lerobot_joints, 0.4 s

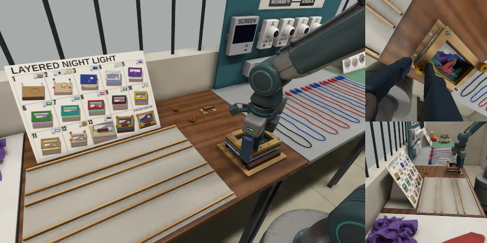R joints -19 -5 140 -12 44 170, 332 68 82, 8 -12 -99, 61 -78 15, 33. Torso joints 30. Base. Camera -65 399 503, 78 -21 -59, -22 -97 5
{"j1.pos": -19.3, "j2.pos": -5.2, "j3.pos": 139.8, "j4.pos": -11.9, "j5.pos": 43.8, "j6.pos": 169.8, "grip.pos": 37, "t1.pos": 29.6, "forward.pos": 0.0, "left.pos": 0.0, "turn_left.pos": 0.0}

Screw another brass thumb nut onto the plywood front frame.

{"j1.pos": -16.9, "j2.pos": -6.5, "j3.pos": 140.8, "j4.pos": -6.6, "j5.pos": 39.6, "j6.pos": 123.6, "grip.pos": 37, "t1.pos": 29.6, "forward.pos": -0.2, "left.pos": -0.1, "turn_left.pos": 0.0}
